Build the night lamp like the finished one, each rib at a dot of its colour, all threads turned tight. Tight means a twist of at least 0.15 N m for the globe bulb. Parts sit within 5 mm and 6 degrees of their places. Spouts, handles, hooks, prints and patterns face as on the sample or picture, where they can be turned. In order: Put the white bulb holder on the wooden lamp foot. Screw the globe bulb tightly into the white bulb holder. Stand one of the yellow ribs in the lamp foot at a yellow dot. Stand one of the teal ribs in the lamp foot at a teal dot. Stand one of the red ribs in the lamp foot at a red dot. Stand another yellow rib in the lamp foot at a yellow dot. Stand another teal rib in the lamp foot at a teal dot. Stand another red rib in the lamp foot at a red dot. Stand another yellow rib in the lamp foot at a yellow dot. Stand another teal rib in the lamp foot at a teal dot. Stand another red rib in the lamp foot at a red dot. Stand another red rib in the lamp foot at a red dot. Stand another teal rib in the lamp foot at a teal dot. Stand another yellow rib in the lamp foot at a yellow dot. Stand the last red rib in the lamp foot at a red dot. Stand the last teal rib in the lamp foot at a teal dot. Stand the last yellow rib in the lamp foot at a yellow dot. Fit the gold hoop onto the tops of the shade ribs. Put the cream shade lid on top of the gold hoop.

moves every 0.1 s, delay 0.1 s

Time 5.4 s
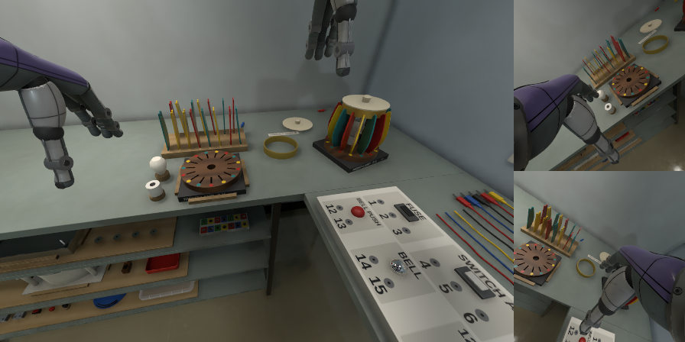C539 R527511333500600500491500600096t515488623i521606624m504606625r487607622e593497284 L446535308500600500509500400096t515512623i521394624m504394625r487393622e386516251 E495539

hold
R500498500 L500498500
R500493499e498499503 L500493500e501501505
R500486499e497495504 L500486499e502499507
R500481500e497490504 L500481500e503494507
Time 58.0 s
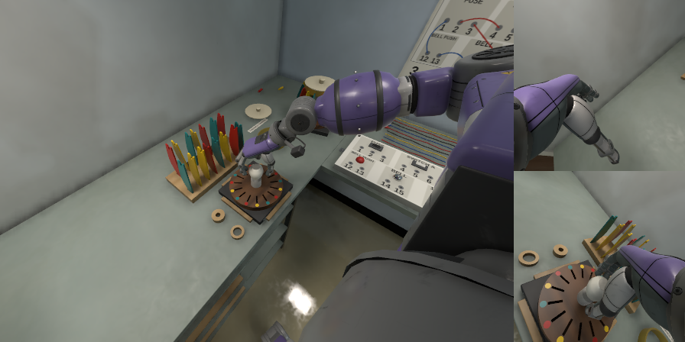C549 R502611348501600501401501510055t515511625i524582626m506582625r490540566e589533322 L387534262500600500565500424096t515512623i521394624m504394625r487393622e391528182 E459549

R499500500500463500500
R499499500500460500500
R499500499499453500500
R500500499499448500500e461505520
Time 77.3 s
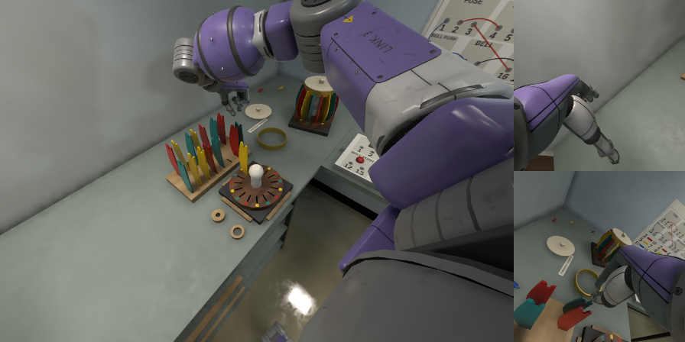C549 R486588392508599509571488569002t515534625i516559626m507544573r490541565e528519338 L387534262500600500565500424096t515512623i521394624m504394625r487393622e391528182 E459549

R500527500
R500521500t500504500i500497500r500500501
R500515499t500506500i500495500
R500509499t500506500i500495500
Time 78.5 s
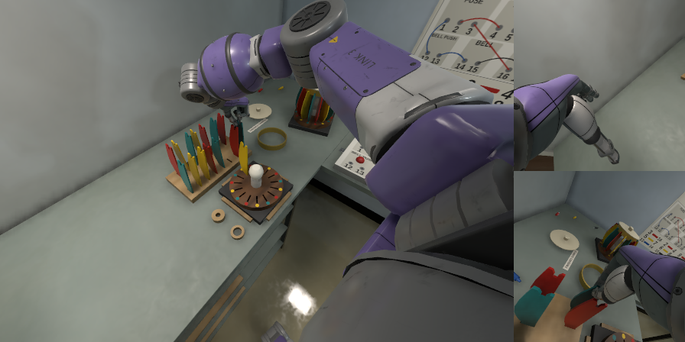C549 R486598392508599510571488569000t515541624i517554625m507544570r490541562e526525338 L387534262500600500565500424096t515512623i521394624m504394625r487393622e391528182 E459549

R499464498m500500497r500500497
R500454498
R500447498m500500497r500501497e507473497
R499446494499500500500e507471495
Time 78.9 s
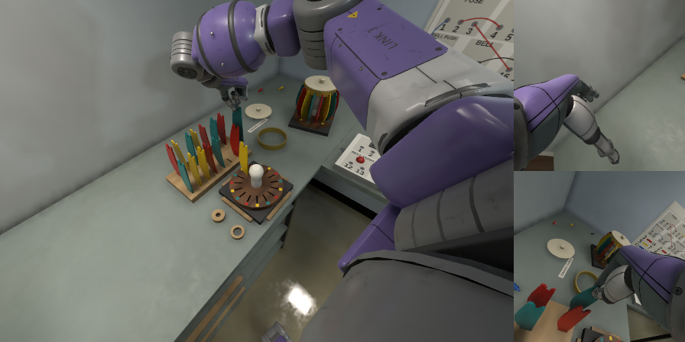C549 R485581392508599510571488569000t515541624i517554626m507544566r490541559e529518338 L387534262500600500565500424096t515512623i521394624m504394625r487393622e391528182 E459549

R498445489499499500500e509471494
R499448478499497500500m500501498r500501498e513474495
R499449467499495500500e517474494
R499458455498493500500e519475493
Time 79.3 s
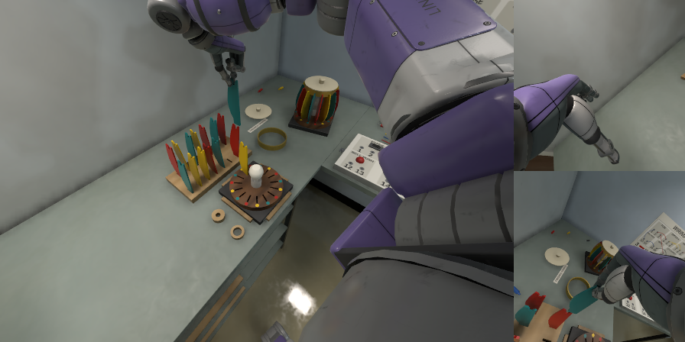C549 R485558384507599509569489572000t515541624i517554626m507545564r490542557e533506336 L387535262500600500565500424096t515512623i521394624m504394625r487393622e391528182 E459549

R498470449498492500500e516472490 Le500497498
R498486451498493500500e511478491
R500501458498494500500e508491496 Le499504503
R499512472499496501500
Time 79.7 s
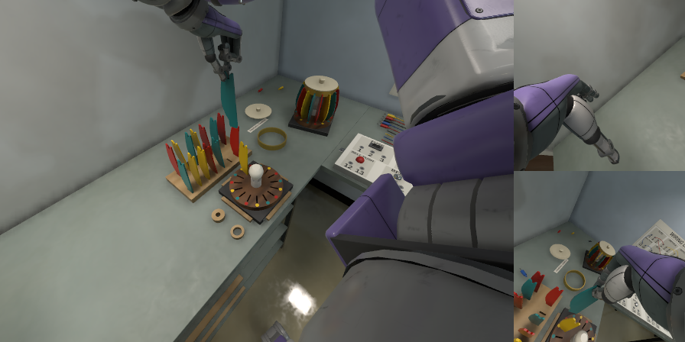C549 R484547364506599508560490579000t515541624i517554626m507545563r490543556e540495332 L387534262500600500565500424096t515512623i521394624m504394625r487393622e391527182 E459549

R499527482498497500500
R499535492
R500541497
R500544500t504522490r500501500e493516506
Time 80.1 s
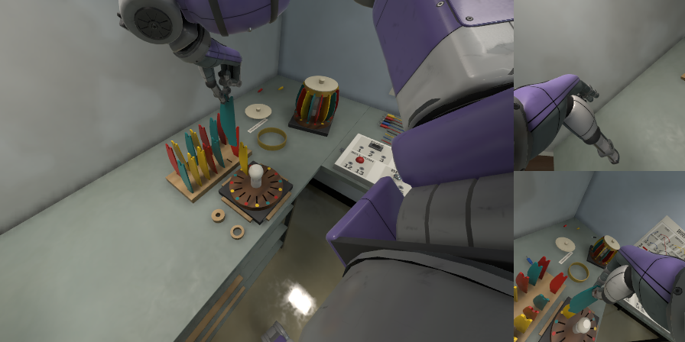C549 R484559357505600507557491582000t515541624i517554626m507545563r490543556e541498333 L387535262500600500565500424096t515512623i521394624m504394625r487393622e391528182 E459549

R500544500
R500538500
R500534500
R500523500
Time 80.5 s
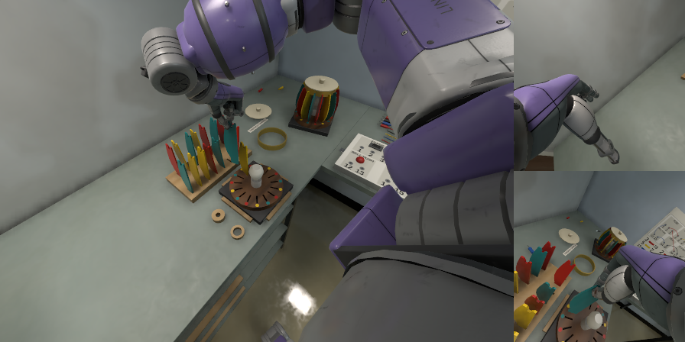C549 R484577357505600507557492582000t515541624i517554626m507545563r490543556e538505336 L387534262500600500565500424096t515512623i521394624m504394625r487393622e391528182 E459549

R500514500
R500506500
hold
hold
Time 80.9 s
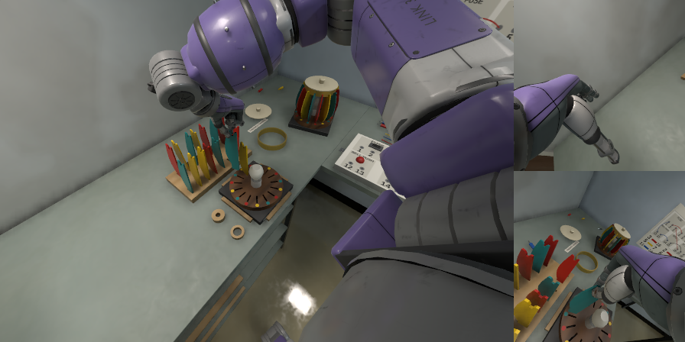C549 R484582357505600507557491582000t515541624i517554626m507545563r490543556e536509337 L387534262500600500565500424096t515512623i521394624m504394625r487393622e391528182 E459549

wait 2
R502501499t505521491i504477489
R504503498
R506506497500501500500
R507508497
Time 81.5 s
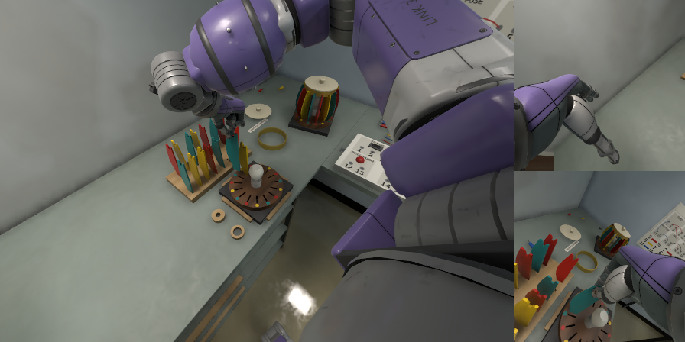C549 R485583357505600507557492582000t515541624i516554625m507545563r490543556e537509337 L387534262500600500565500424096t515512623i521394624m504394625r487393622e391528182 E459549

R506510498
R503510499
R502510499
R501510499
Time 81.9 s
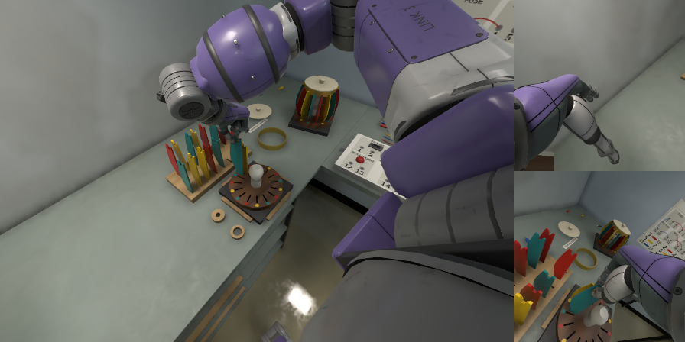C549 R487587356505600507558492581000t516541624i516554625m507545563r490543556e538511337 L387534262500600500565500424096t515512623i521394624m504394625r487393622e391528182 E459549

R500510500
R500509501
R500506500
R500504500
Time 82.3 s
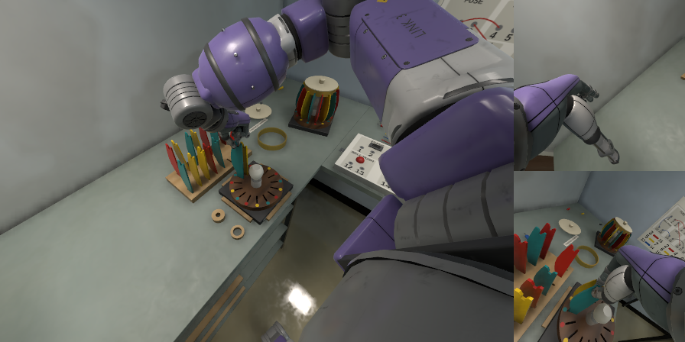C549 R487591356505600507558492581000t516541624i516554625m507545563r490543556e538514338 L387534262500600500565500424096t515512623i521394624m504394625r487393622e391528182 E459549

hold
R500502500
hold
hold
R500503499t504522490
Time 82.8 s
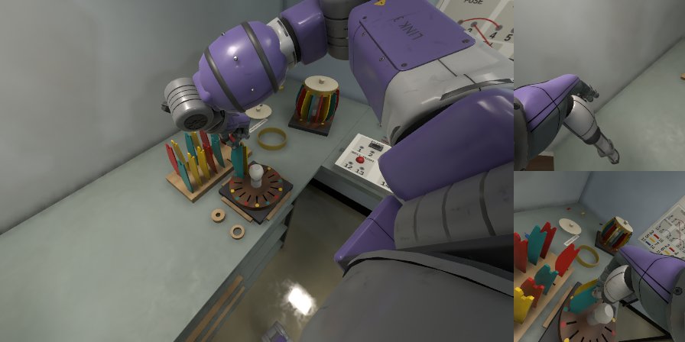C549 R487592356505600507558491581000t516541624i516554625m507545563r490543556e537514338 L387534262500600500565500424096t515512623i521394624m504394625r487393622e391528182 E459549

R500505499t504523490i505476488
R500507499
R500509499500500499500
R500511499501500499500
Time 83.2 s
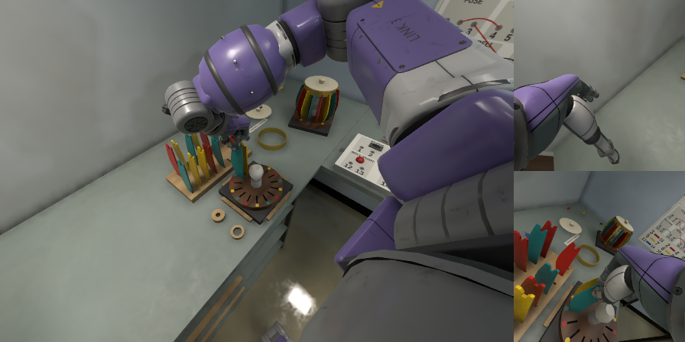C549 R487593356505600507558491581000t515541624i516554625m507545563r490543556e537515338 L387534262500600500565500424096t515512623i521394624m504394625r487393622e391528182 E459549

R500512499
R500510499
R500508500
hold
